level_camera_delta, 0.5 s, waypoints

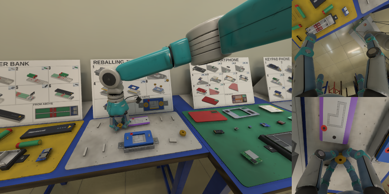R -111 298 324, 0 100 0, -41 0 -91, 19, tips 0 -15 122, 15 0 122, 0 18 122, -18 0 123. L -394 43 73, 0 100 0, 89 0 46, 126, tips 0 73 123, 73 0 123, 0 -73 123, -73 0 123. Base. Camera 313, 0 45 90, 100 0 0

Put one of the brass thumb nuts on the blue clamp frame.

R500483500500498500485t500511494i482500490m500481491r519500490 L500500500500500500500 B500500500
